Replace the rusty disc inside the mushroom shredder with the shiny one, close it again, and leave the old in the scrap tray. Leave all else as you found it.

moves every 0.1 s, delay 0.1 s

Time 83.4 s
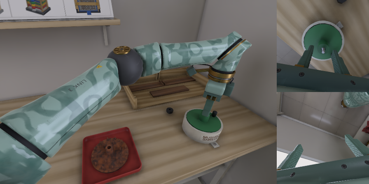C533 R629552160500600500420500560110e605514226 L560578340500600500558500582045e490529325 E537533

L479487519
L471498527
L465508532
L465518533
L468526531
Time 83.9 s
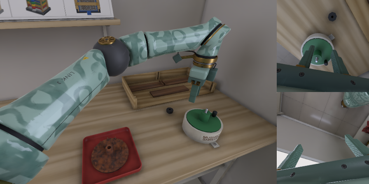C533 R629552160500600500420500560110e605514225 L546576354500600500558500582044e477529332 E537533

L472534526
L479534520
L487528513
L492518507
L496508502
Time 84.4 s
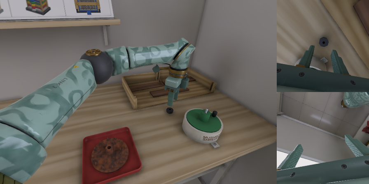C533 R629552160500600500420500560110e605514225 L535593365500600500558500582044e469538336 E537533

hold
hold
L501508499500501500500
L501516499500503500500
L501520499500503500500
